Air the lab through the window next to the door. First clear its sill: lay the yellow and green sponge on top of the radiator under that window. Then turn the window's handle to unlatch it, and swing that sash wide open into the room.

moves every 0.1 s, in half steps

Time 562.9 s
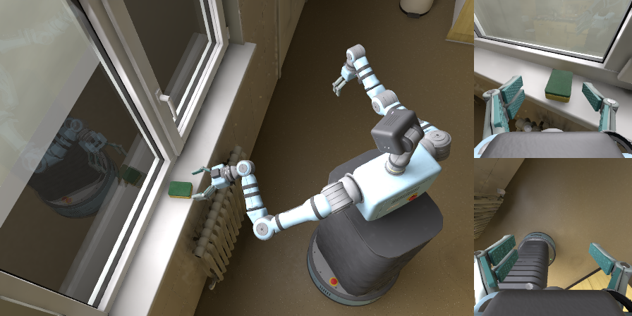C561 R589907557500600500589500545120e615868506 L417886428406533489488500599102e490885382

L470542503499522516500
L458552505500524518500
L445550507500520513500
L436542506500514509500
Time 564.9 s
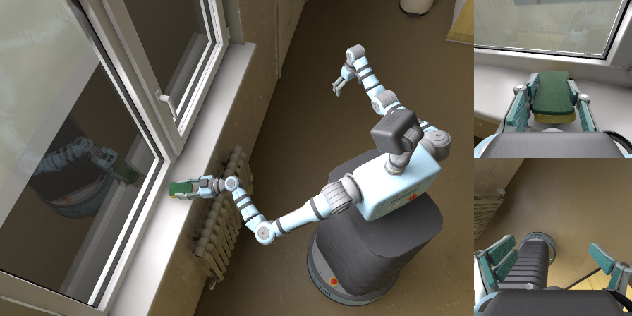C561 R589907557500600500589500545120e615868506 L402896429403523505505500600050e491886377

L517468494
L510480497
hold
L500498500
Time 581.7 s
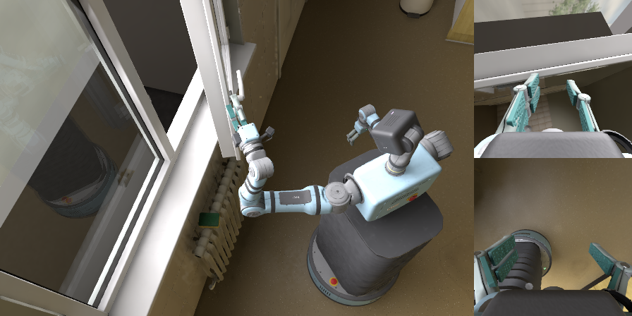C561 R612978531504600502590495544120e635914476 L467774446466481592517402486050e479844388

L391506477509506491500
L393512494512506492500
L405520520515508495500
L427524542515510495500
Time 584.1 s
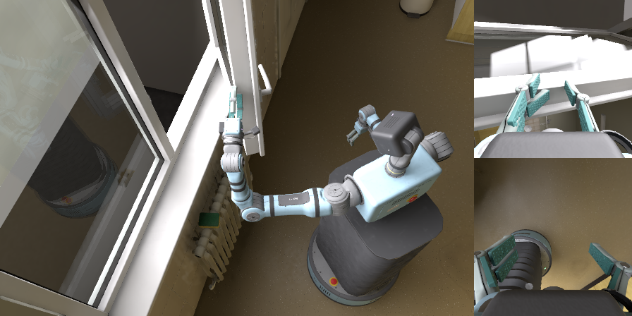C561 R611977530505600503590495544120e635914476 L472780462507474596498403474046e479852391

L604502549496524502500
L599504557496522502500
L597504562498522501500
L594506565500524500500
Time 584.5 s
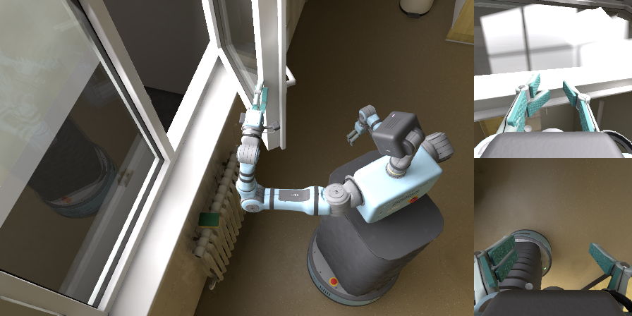C561 R612977530505600503590495544120e635914476 L491780467520475595496403476046e479853402

L594508570500524500500
L591508573503524501500
L592504566503524501500
L594500556503522501500
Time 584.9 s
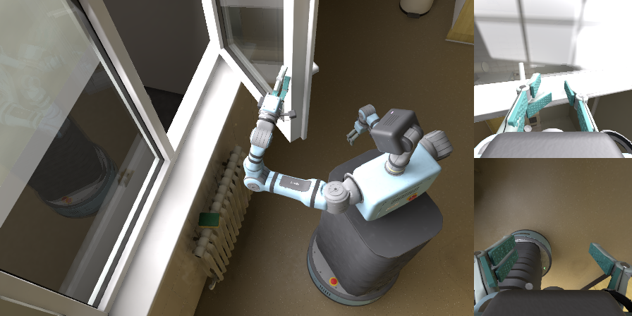C561 R611978531505600502590495543120e635914476 L513781481538474589491404475044e484855423

L594498548503520501500
L592498547502518499500
L587500551502516499500
L583500555502514499500
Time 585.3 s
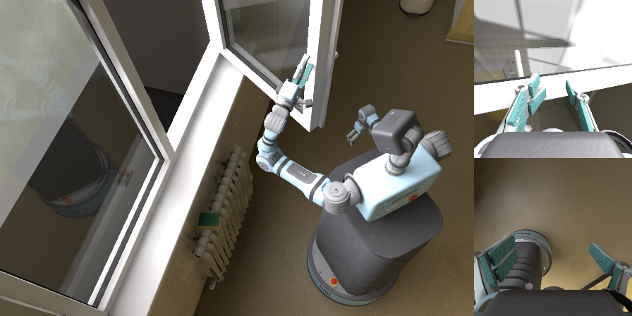C561 R611978531505600502590495544120e634914476 L531781491549472582488404474047e497857443

L579502557501512497500
L576502552499510498500
L576502546497510499500
L571500541497508499500
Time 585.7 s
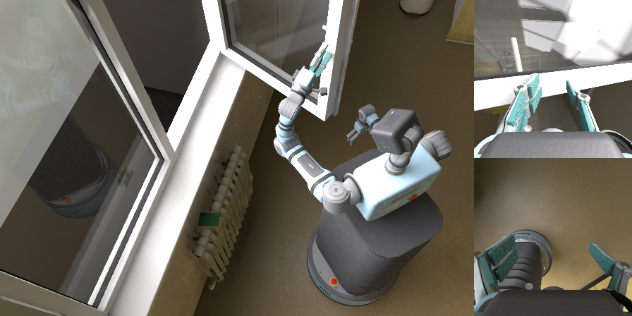C561 R611978531505600502590495544120e635914476 L548781503555471578484404475049e515858457

L566500539499508498500
L558500536499506498500
L551500535497504499500
L545498534
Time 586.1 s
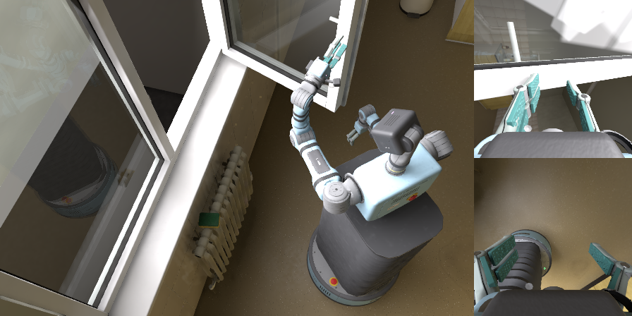C561 R612978531505600502590495544120e635914476 L560781511558471576482404477050e529858464

L543498533
L536500529497500499500
L532500524
L529500524
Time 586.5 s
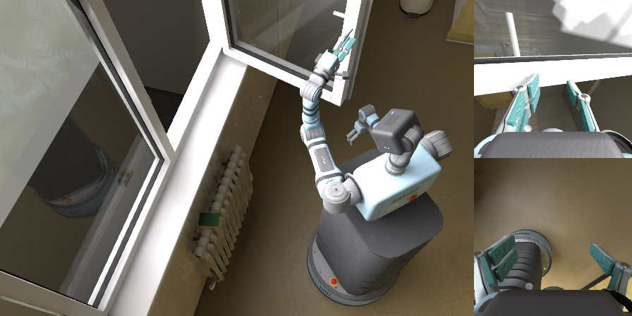C561 R611978531505600502590495544120e635914476 L568781517559471576481404478050e539857467

L526500521498500501500
L521502516
L517502512498500501500
L512502505
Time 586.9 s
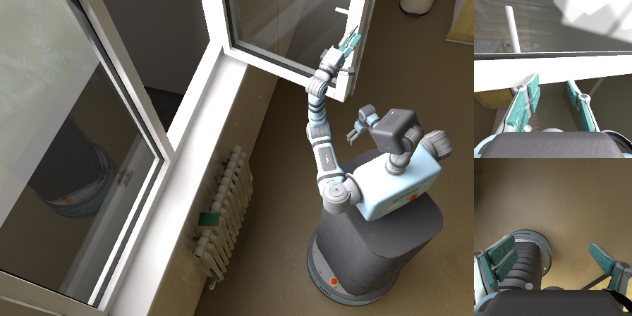C561 R612978531505600502590495544120e635914476 L573781521559472576482404479050e544856468

hold
hold
hold
hold
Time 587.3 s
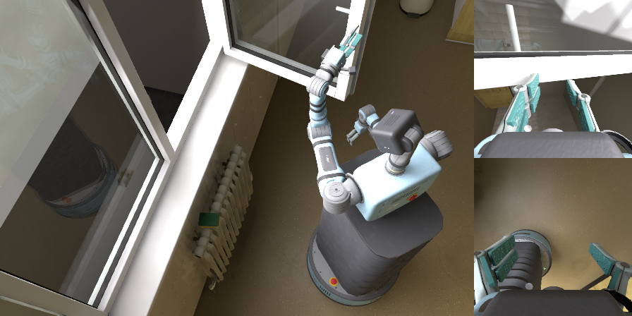C561 R611978531505600502590495544120e635914476 L573781521559473576482404479050e545856468

L489504486500500500540
L476510469500500500540
L462516454500500500540
L455520444500500500540
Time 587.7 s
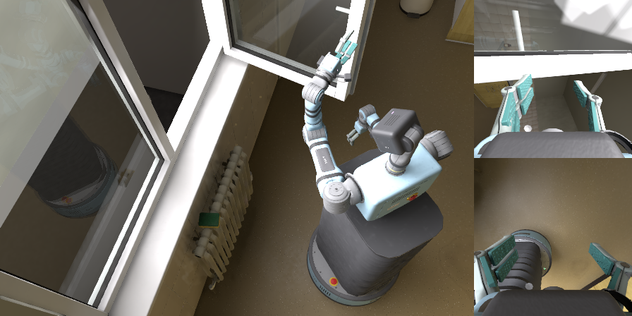C561 R612978531504600502590495544120e635914476 L568783514559472576482404479084e540858467

L453520440500502500540
L459520447500502500527
L467516456
L476512469
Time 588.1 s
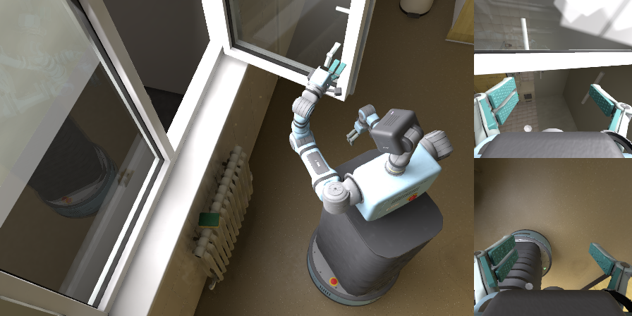C561 R611978531505600502590495544120e635914476 L560787503559472576481404479120e528863463

L488506484
hold
hold
L502500499
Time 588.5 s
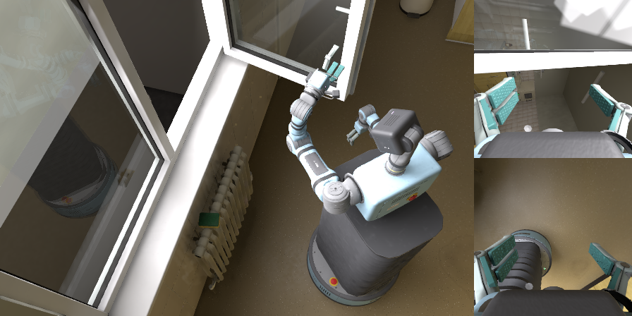C561 R612978531505600502590495544120e635914476 L559788502559472576482404479120e525864461

hold
hold
hold
hold
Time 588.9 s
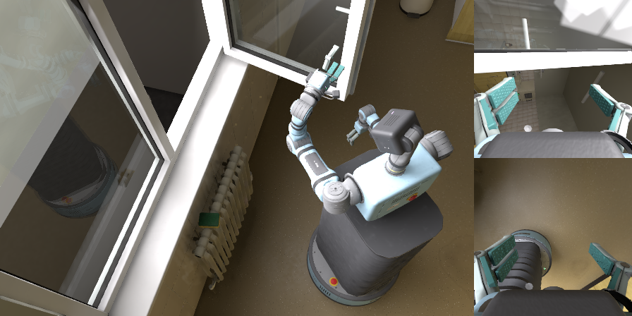C561 R611978531505600502590495544120e635914476 L559788502559472576482404479120e525864461

hold
hold
hold
hold
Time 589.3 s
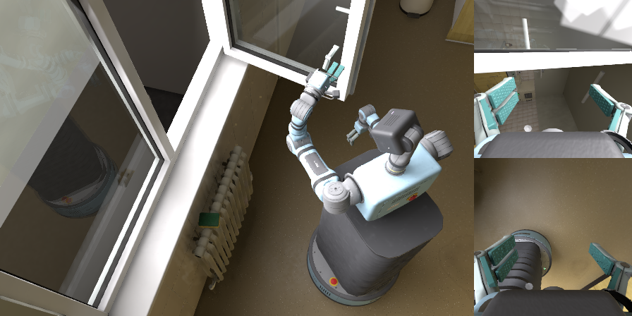C561 R611978531505600502590495544120e635914476 L559788502559472576482404479120e525864461

done
